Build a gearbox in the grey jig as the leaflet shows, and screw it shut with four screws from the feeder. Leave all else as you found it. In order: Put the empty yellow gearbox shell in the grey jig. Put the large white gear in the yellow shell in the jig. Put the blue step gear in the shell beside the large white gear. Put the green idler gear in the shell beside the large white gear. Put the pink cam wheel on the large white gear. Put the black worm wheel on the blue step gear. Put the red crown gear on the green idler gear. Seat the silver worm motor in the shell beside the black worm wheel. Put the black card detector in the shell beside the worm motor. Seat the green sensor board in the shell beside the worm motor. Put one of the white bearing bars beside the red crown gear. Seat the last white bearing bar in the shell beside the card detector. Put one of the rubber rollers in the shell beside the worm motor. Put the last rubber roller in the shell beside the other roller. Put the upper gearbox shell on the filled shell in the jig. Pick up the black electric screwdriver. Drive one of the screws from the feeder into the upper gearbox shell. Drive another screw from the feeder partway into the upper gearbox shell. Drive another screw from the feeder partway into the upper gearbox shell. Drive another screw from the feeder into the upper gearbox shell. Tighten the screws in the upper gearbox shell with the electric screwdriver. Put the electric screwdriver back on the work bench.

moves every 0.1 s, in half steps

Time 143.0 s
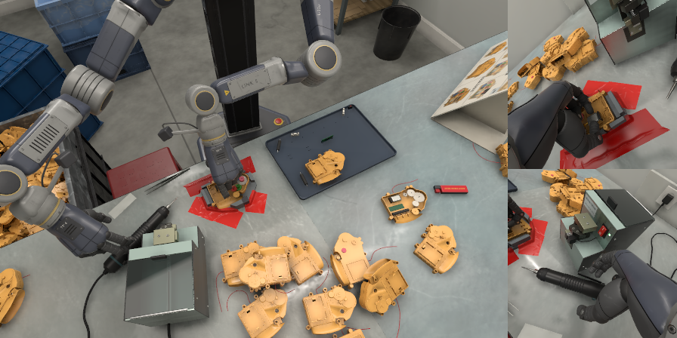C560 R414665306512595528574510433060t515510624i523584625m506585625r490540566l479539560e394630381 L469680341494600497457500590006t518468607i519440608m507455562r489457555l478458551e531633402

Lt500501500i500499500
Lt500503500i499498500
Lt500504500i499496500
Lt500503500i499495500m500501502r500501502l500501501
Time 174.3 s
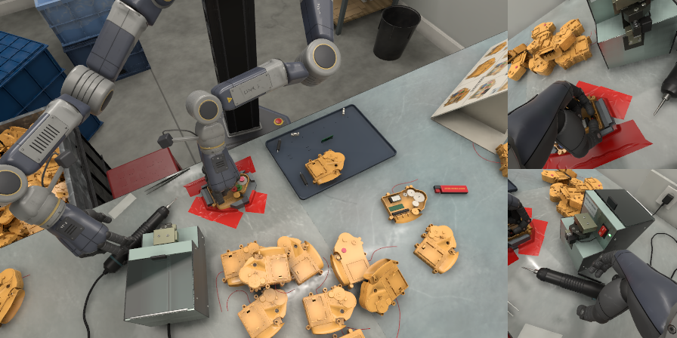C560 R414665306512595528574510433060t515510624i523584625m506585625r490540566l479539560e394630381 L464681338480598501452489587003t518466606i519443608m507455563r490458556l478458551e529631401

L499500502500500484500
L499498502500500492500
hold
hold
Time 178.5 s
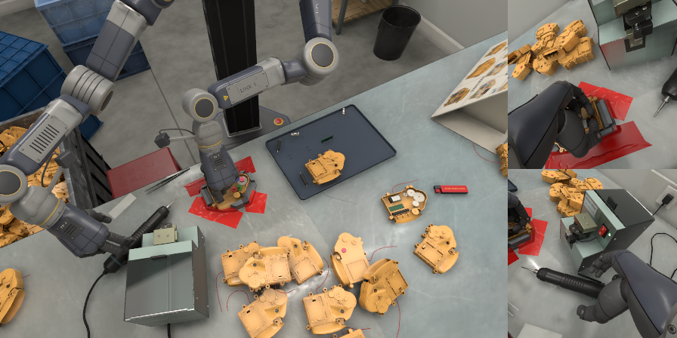C560 R414665306512595528574510433060t515510624i523584625m506585625r490540566l479539560e394630381 L464680338479598500450489586003t518466606i519443608m507455563r490458556l478458551e529630401

L503502503498498517500
L503504503499498513500
L500504502498498509500
hold
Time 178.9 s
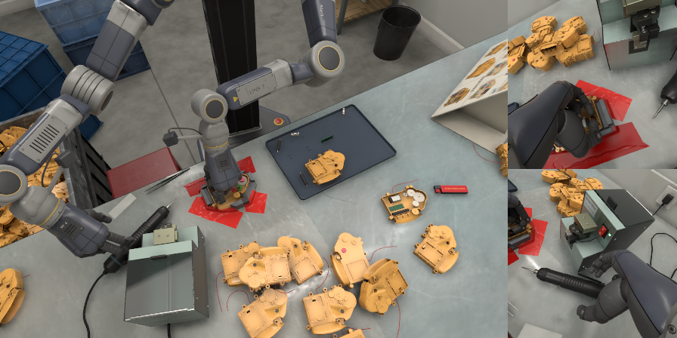C560 R414665306512595528574510433060t515510624i523584625m506585625r490540566l479539560e394630381 L464681338470596499450485585003t518466606i519443608m507455563r490458556l478458551e533634402

hold
L502500501t501496498i500505497
hold
L504498501
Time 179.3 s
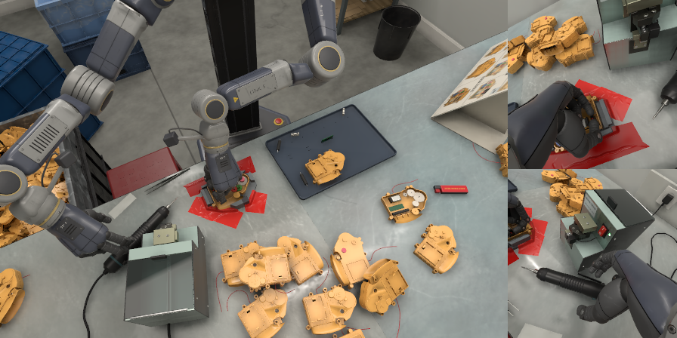C560 R414665306512595528574510433060t515510624i523584625m506585625r490540566l479539560e394630381 L464681338470596499450485585003t518466607i518443608m507455563r490458556l478458551e533634402

L504498501500500498500
L502500501500500492500
L499500502500502485500
L497500503502502483500
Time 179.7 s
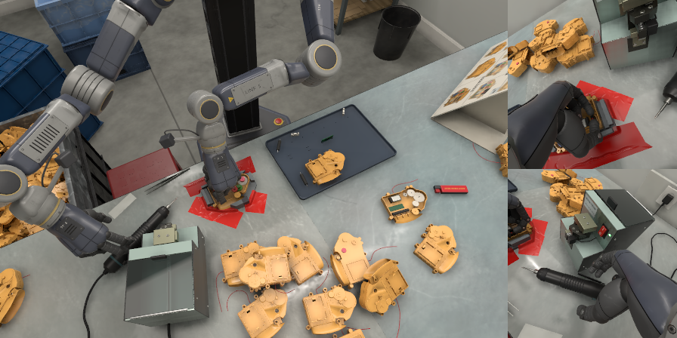C560 R414665306512595528574510433060t515510624i523584625m506585625r490540566l479539560e394630381 L464681337478598500449489586003t519467607i518443608m507455563r490458556l478458551e531632402

L499500502502500485500
L499498502500500492500
L500498502499500496500
hold
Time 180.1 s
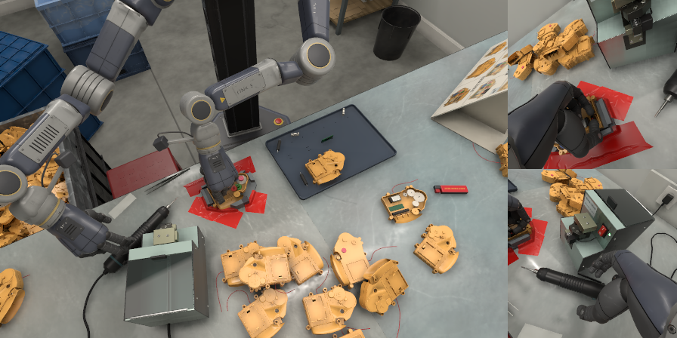C560 R414665306512595528574510433060t515510624i523584625m506585625r490540566l479539560e394630381 L464681337484599500449491585003t519467607i518443608m507455563r490458556l478458551e527631401

hold
Lt500497498i501504498
L501498504t500499499i500501499
Lt500501500i500499500
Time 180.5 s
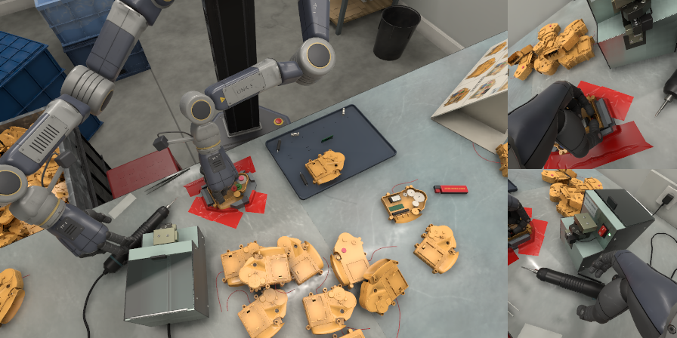C560 R414665306512595528574510433060t515510624i523584625m506585625r490540566l479539560e394630381 L464681338484599500449491585003t519467607i518443608m507455563r490458556l478458551e527631401

Lt500503500i500498500
Li500497500
Lt499500500i500497500m500501504r500502502l500501501
Lm500501506r500502506l501502505
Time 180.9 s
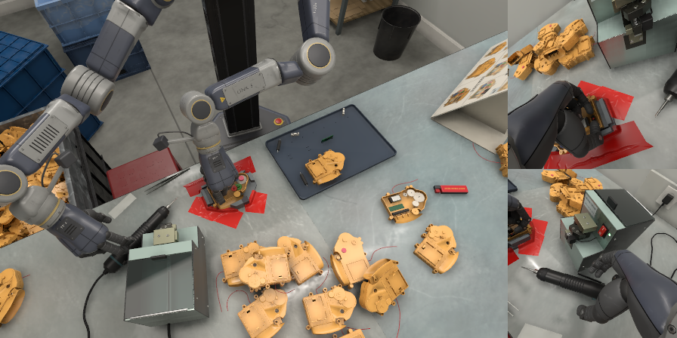C560 R414665306512595528574510433060t515510624i523584625m506585625r490540566l479539560e394630381 L464681338484599500449491585006t518469607i518440608m507456564r490459557l478459551e527631401

hold
Lm500500506l500501503
Lm500500505r500500502l500500502
Lm500501505r500500502
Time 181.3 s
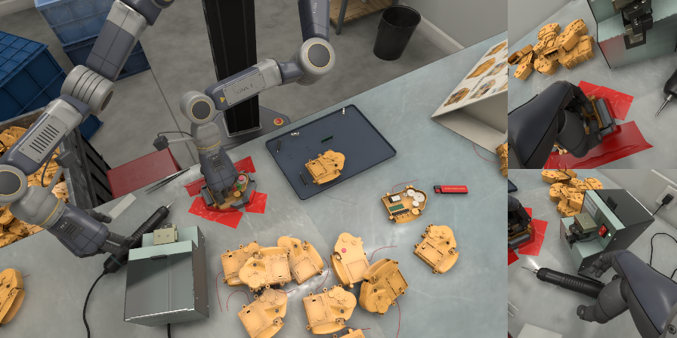C560 R414665306512595528574510433060t515510624i523584625m506585625r490540566l479539560e394630381 L464681338484599500449491585005t518468607i518439608m507456572r490460562l478460556e527631401

L500496502l501500502
L500490502r500500502
L503480503r500500502l500500502
L507468504500504500500r500500502l500500502
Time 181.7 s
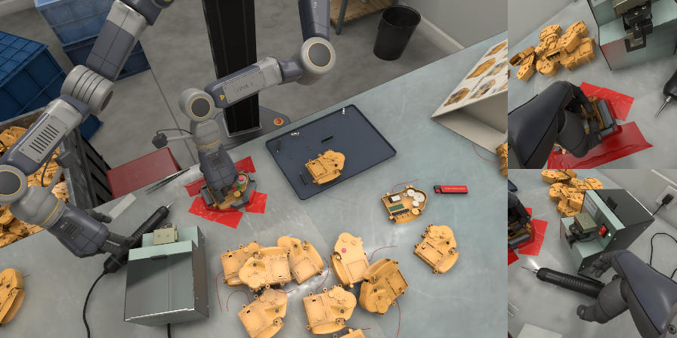C560 R414665306512595528574510433060t515510624i523584625m506585625r490540566l479539560e394630381 L464678338484599500449491586005t518468607i518439608m507457574r490460565l478460558e527630401

L514460507500508500500t500504500i499495500e523486492
L529466517500518498500t499511500i498488500e547494496
L544478526500528498500t499511500l501501501e567508506
L552490528500532498500e576516514
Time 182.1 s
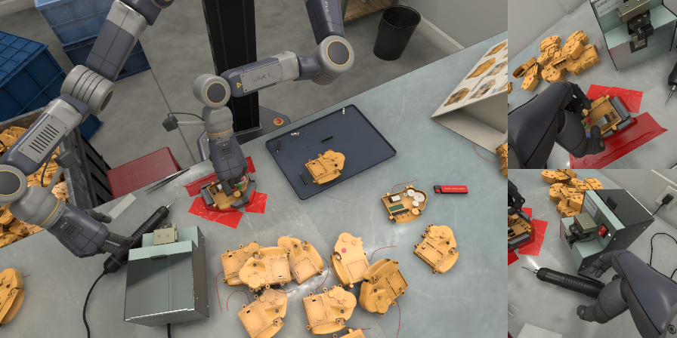C560 R414665306512595528574510433060t515510624i523584625m506585625r490540566l479539560e394630381 L471672342485599502464493593020t517478607i517429608m507457574r490460566l479461560e537629400

L555496529499534496500e577516518
L553500532499536496500
L553500532499536496500
L555498531499536496500
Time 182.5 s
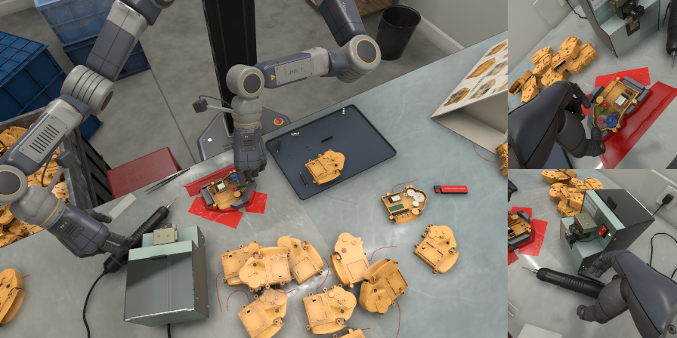C560 R414665306512595528574510433060t515510624i523584625m506585625r490540566l479539560e394630381 L484672348490599504490495599022t517479607i517427608m507457574r490460566l479461560e555633406

L555498531500534498500e571508536
L555498529500534498500e569504538
L555498531499536496500e565504543
L555498531497536497500e564502548
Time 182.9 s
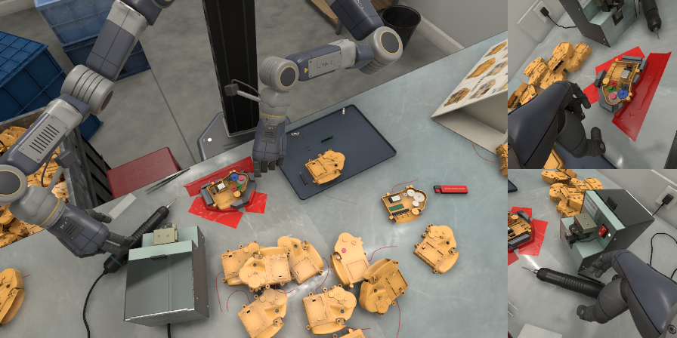C560 R414665306512595528574510433060t515510624i523584625m506585625r490540566l479539560e394630381 L496672355493600505517496598022t517479607i517427608m507457574r490460566l479461560e570635415

L555498531498534499500e560500549
L555498531498534499500e556500552
L555498529498536499500e553496553
L555500531498536499500e549494554
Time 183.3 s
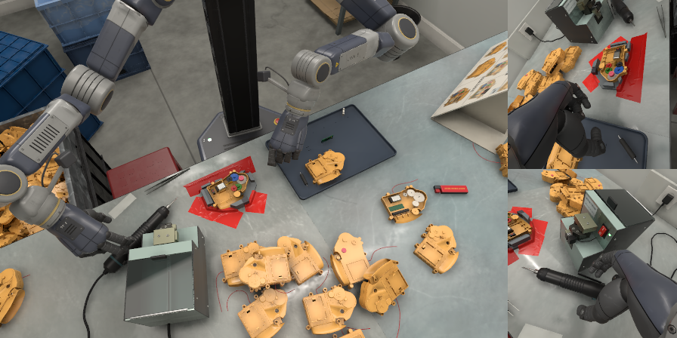C560 R414665306512595528574510433060t515510624i523584625m506585625r490540566l479539560e394630381 L508672361496600504543498590022t517479607i517427608m507457574r490460566l479461560e583635427

L555498531498536499500e544492553
L555498531498536499500e538490552
L557498531496536499500e534490553
L555498531496536499500
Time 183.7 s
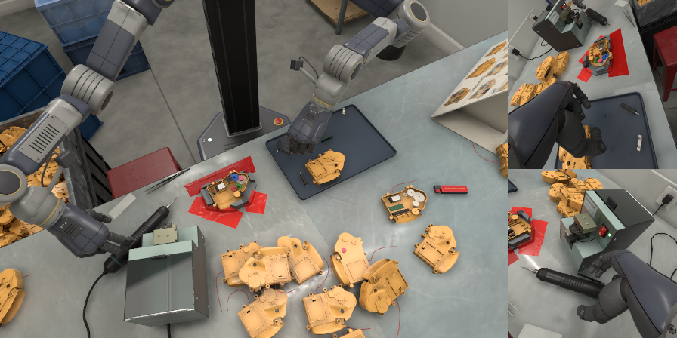C560 R414665306512595528574510433060t515510624i523584625m506585625r490540566l479539560e394629381 L521671368498600502566500575022t517479607i517427608m507457574r490460566l479461560e592633439

L555498531498536499500
L557498531498536499500
L557500531496534501500
L558508533496532501500
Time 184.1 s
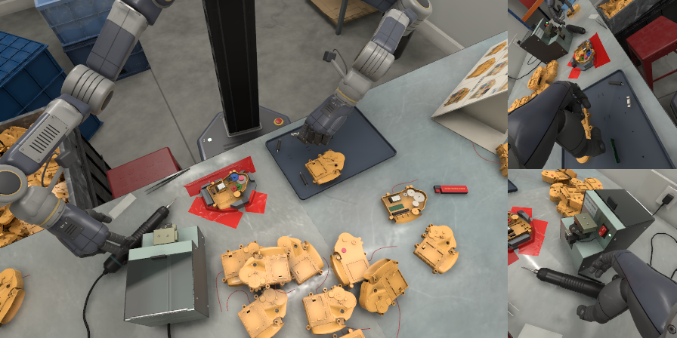C560 R414665306512595528574510433060t515510624i523584625m506585625r490540566l479539560e394630381 L533671374498600500583502556022t517479607i517427608m507457574r490460566l479461560e597633451

L558514535498528500500e510500541
L546516527500518500500
L531514517500508498500
L515508509
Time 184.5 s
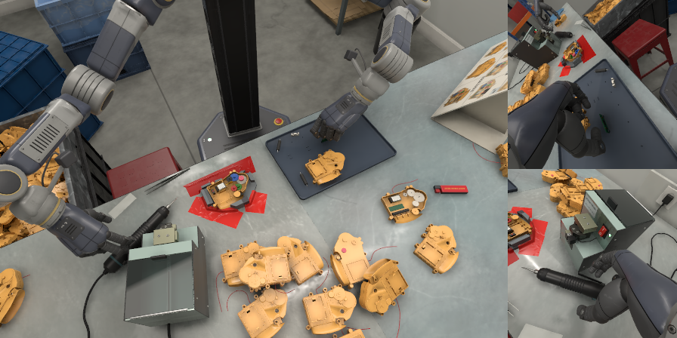C560 R414665306512595528574510433060t515510624i523584625m506585625r490540566l479539560e394630381 L542675379498600499589502546022t517479607i517427608m507457574r490460566l479461560e598633459

hold
hold
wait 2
L501510504
L501522506
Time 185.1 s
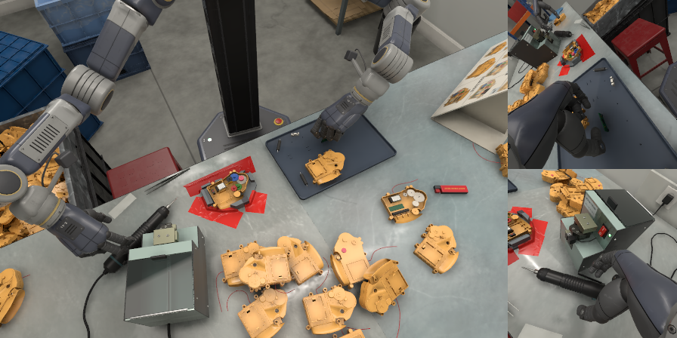C560 R414665306512595528574510433060t515510624i523584625m506585625r490540566l479539560e394630381 L542676379499600499589501546022t517479607i517427608m507457574r490460566l479461560e598634459

L501526504
L500526502
L500520502
L500514502
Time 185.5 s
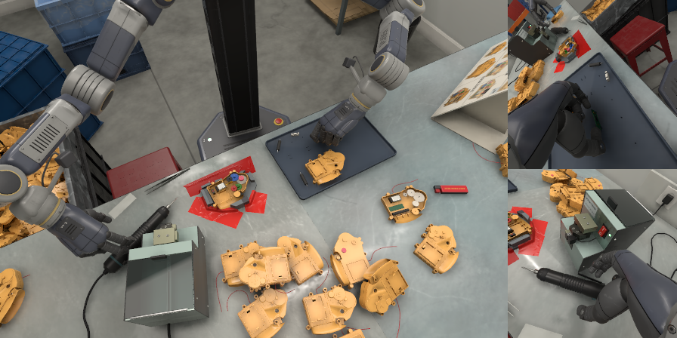C560 R414665306512595528574510433060t515510624i523584625m506585625r490540566l479539560e394630381 L543681380499600499589502546022t517479607i517427608m507457574r490460566l479461560e597637460

L500508502
hold
hold
Lt500496500i500504500
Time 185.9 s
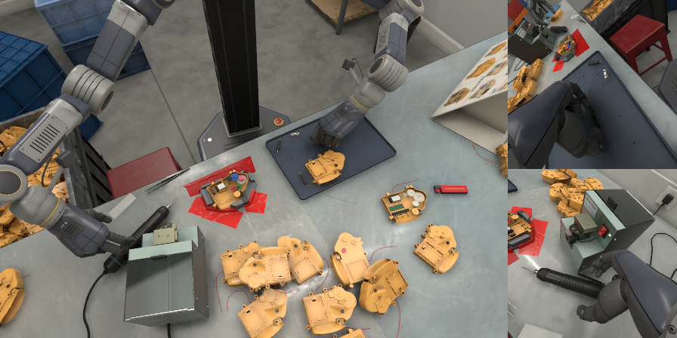C560 R414665306512595528574510433060t515510624i523584625m506585625r490540566l479539560e394630381 L543683380499600499589501546022t517479607i517427608m507457574r490460566l479461560e596637461

Lt501495500i501505500
Li501505500
Lt500499499i500501499l500500499
Lt500498499i500502499m500500498r500500497l500500498
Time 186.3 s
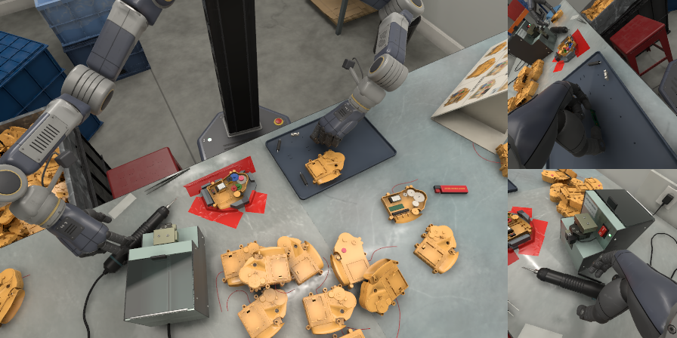C560 R414665306512595528574510433060t515510624i523584625m506585625r490540566l479539560e394630381 L543682380499600499589502546019t517477607i517430608m507457574r490460566l479461559e596637461

Lm500500497l501500497
Lt500497499i500503499m500500497r500500497
Lm500500497r500500497l501500497
Lm500500497
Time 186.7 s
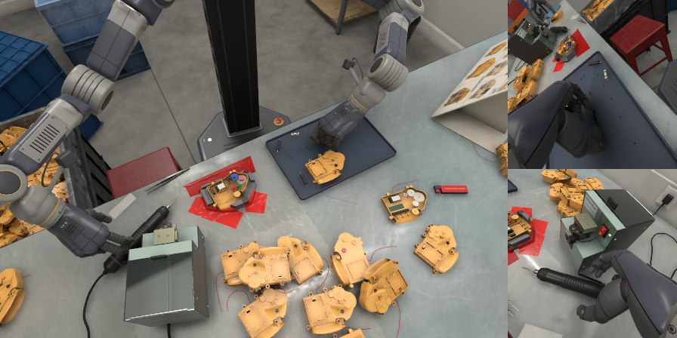C560 R414665306512595528574510433060t515510624i523584625m506585625r490540566l479539560e394630381 L543682380499600499589502546019t517477606i517430607m507457570r490460562l479461556e596637461

Lm500500497r500499497
L500494502l500499499
L499486502m500499498l500499499
L496472501
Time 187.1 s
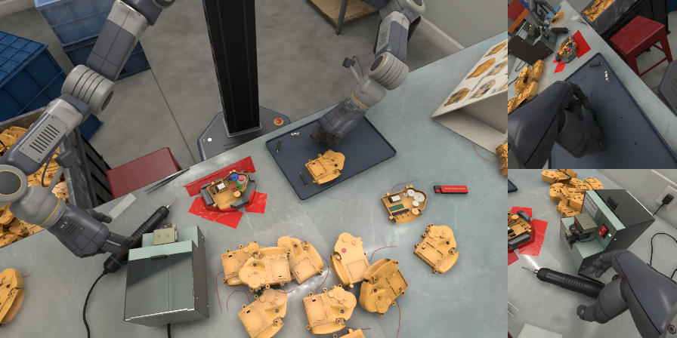C560 R414665306512595528574510433060t515510624i523584625m506585625r490540566l479539560e394630381 L542680380499600499589501546019t517477606i517429608m507456567r490459560l479460554e597637460

L491462498e509480485
L472462487e506478467
L449468476500498500500e499484449
L428482467e489492433
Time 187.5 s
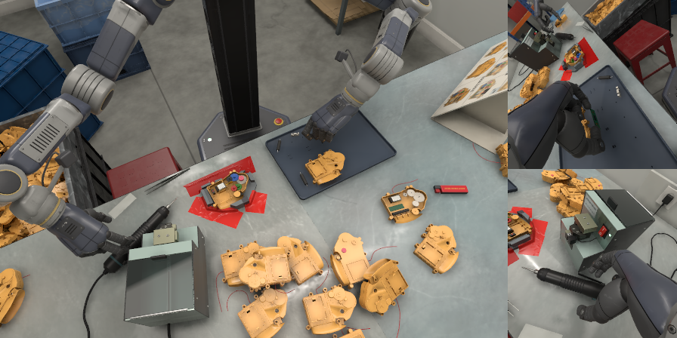C560 R414665306512595528574510433060t515510624i523584625m506585625r490540566l479539560e394630381 L534673376499600499589501546020t517477606i517429608m507456567r490459560l479460554e598633453

L416496461500498500500e478496423
L411500459e472496421
L411500459498498500500e465496420
L411502459498496500500e458496422
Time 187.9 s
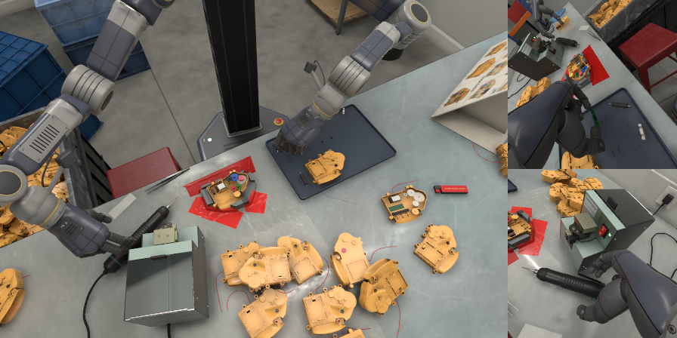C560 R414665306512595528574510433060t515510624i523584625m506585625r490540566l479539560e394630381 L514673366499600500588501548020t517477606i517429608m507456567r490459560l479460554e591631435

L411500459e452494424
L412500461498498500500e446492427
L414500460e441490430
L413500458498498500500e436490434
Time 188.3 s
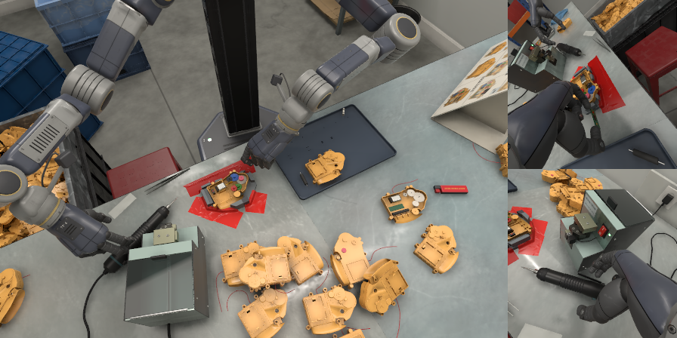C560 R414665306512595528574510433060t515510624i523584625m506585625r490540566l479539560e394630381 L494673356499600500587501549020t517477606i517429608m507456567r490459560l479460554e579629419

L413500458e431490439
L412500461498498500500e426488444
L414500460498496500500e421486450
L420502462e423488458
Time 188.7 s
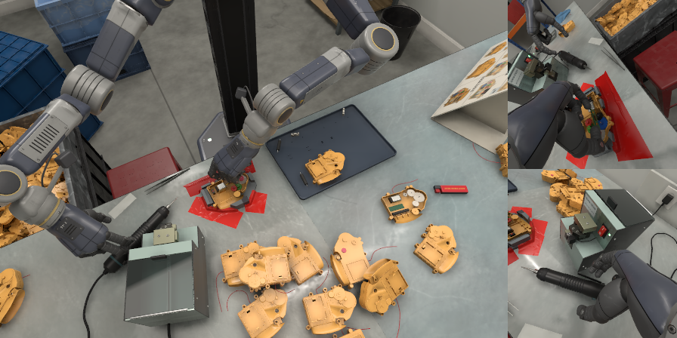C560 R414665306512595528574510433060t515510624i523584625m506585625r490540566l479539560e394630381 L474674347499600500586501551020t517477606i517429608m507456567r490459560l479460554e563626405

L432506468e430492468
L453512479e450498482
L477514489498498500500
L493510498
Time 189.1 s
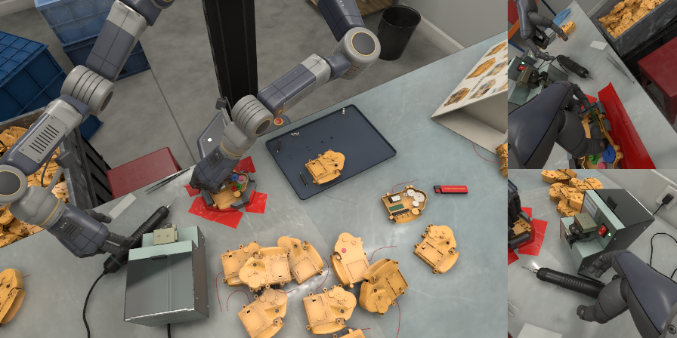C560 R414665306512595528574510433060t515510624i523584625m506585625r490540566l479539560e394630381 L465677342499600499586501551020t517477606i517429608m507456567r490459560l479460554e551625401

hold
hold
hold
L502500501501500504500
L504500501503500505500
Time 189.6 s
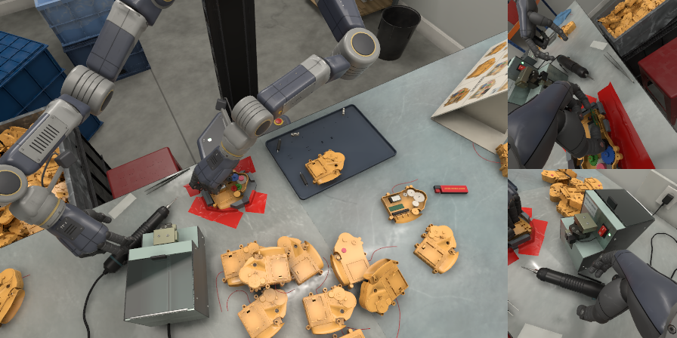C560 R414665306512595528574510433060t515510624i523584625m506585625r490540566l479539560e394630381 L465677342498600499586502551020t517477606i517429608m507456567r490459560l479460554e551626401

L505502503503500505500
L503502503503500503500
L502500501502500501500
hold
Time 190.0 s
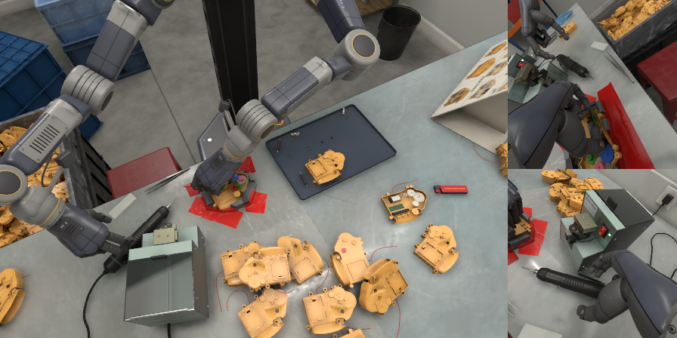C560 R414665306512595528574510433060t515510624i523584625m506585625r490540566l479539560e394630381 L465678342495600502586503551020t517477606i517429608m507456567r490459560l479460554e551627401

L501504504
L501510504
hold
hold
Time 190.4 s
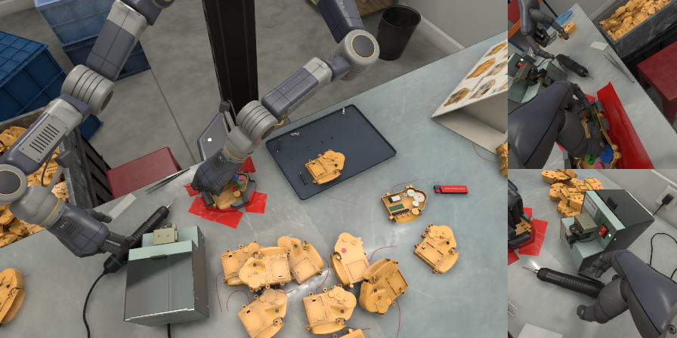C560 R414664306512595528574510433060t515510624i523584625m506585625r490540566l479539560e394630381 L465678342495600502586503551020t517477606i517429607m507456567r490459560l479460554e551627402

hold
L501502504
L501498504
L500496502
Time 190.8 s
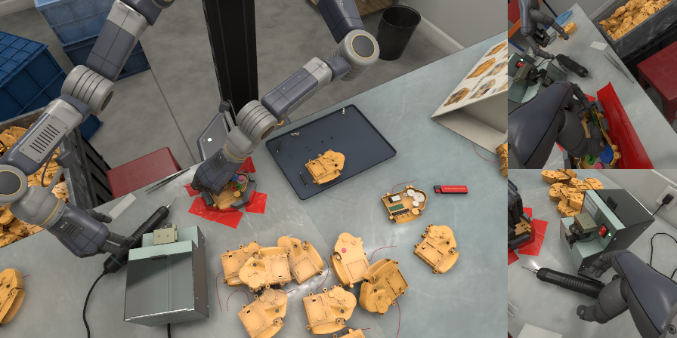C560 R414665306512595528574510433060t515510624i523584625m506585625r490540566l479539560e394630381 L465678342495600502586503551020t517477606i517429607m507456567r490459560l479460554e551627402

hold
hold
L503498503
hold
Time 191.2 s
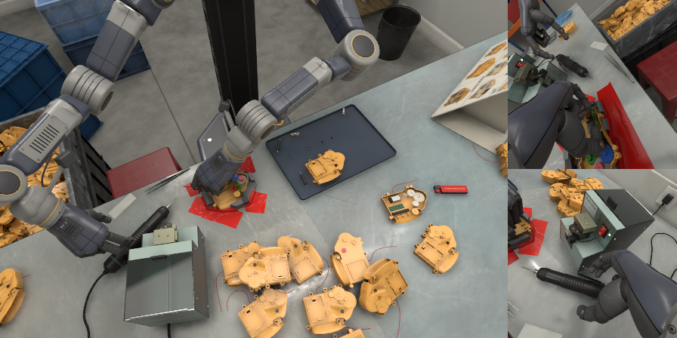C560 R414665306512595528574510433060t515510624i523584625m506585625r490540566l479539560e394630381 L465678342495600502586503551020t517477606i517429608m507456567r490459560l479460554e551627402

L502500501500500502500
L500500502503498503500
L500500502
L501502504502500501500
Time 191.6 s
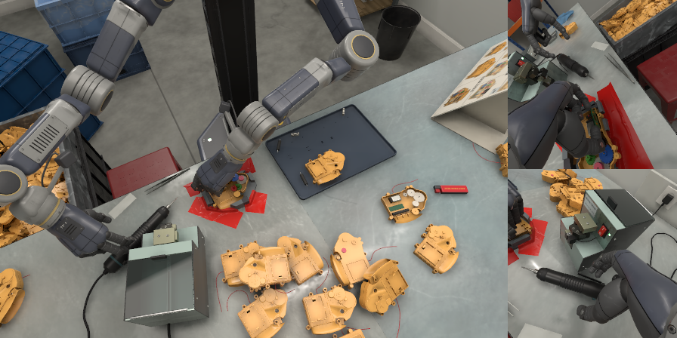C560 R414665306512595528574510433060t515510624i523584625m506585625r490540566l479539560e394630381 L465678342494600504585504552020t517477606i517429607m507456567r490459560l479460554e551628402

L501504504
L502508501
L502508501
hold
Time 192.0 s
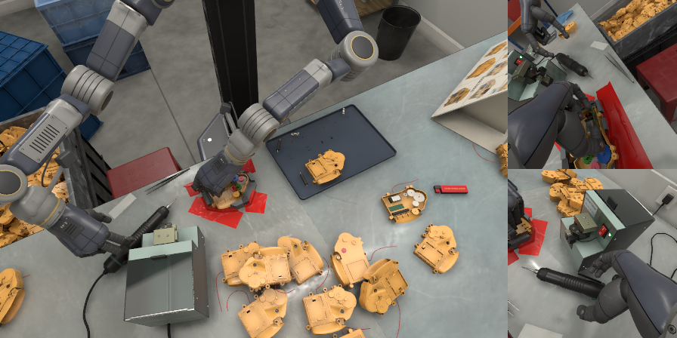C560 R414665306512595528574510433060t515510624i523584625m506585625r490540566l479539560e394630381 L465679342493600504585503552019t517477606i517430607m507456567r490459560l479460554e551628402

Lr500499499l500499499
Lr500499500l500499500
Lt500499500i500501500m500500501
Lt500498501i500503501m500501508r500501507l500502506
Lt500496501i500504501
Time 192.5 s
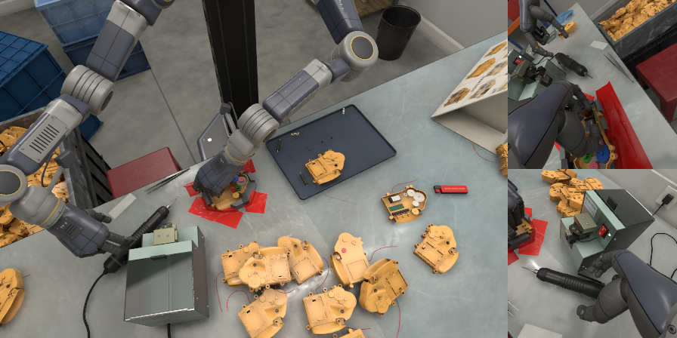C560 R414665306512595528574510433060t515510624i523584625m506585625r490540566l479539560e394630381 L465679342494600504585503552014t517474606i517433607m507456568r490459561l478460555e551628402

Lt501496501i501504501r500501505
Lt501496500i501505500
Li501505500
Lt500498500i500505500
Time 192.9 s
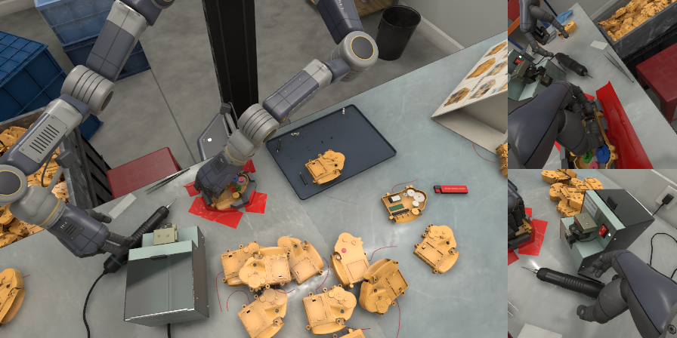C560 R414665306512595528574510433060t515510624i523584625m506585625r490540566l479539560e394630381 L465679342494600504585503552007t518469606i518439608m507457574r490460566l478461560e551628402

Lt500498500i500505500
Lt500497500i500505500
Lt500497500i501505500
Lt500496500i501505500
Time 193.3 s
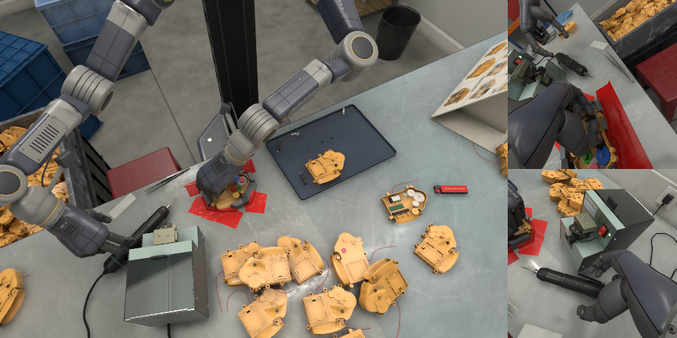C560 R414665306512595528574510433060t515510624i523584625m506585625r490540566l479539560e394630381 L465679342493600504585503552001t518466607i519444608m507457574r490460566l478461560e551628402

Li500500499
Lt500497500i500499499
Lt500497500
Lt500497500
